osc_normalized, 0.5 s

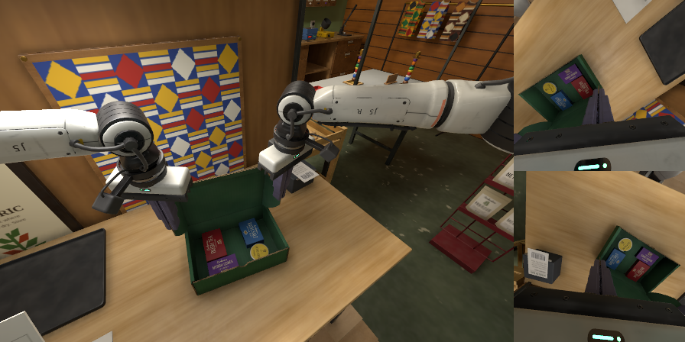R 513 -159 963, 11 2 -99, -50 87 -4, 2. L 477 109 964, 11 2 -99, 24 97 4, 2. Base. Camera 153 -19 1364, 75 -17 -64, -22 -98 0

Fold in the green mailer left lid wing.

[-0.169, 0.093, -0.107, 0.163, -0.301, -0.575, 1.00, -0.134, -0.143, -0.107, -0.073, -0.341, 0.567, 1.00, 0.000, 0.000, 0.000]
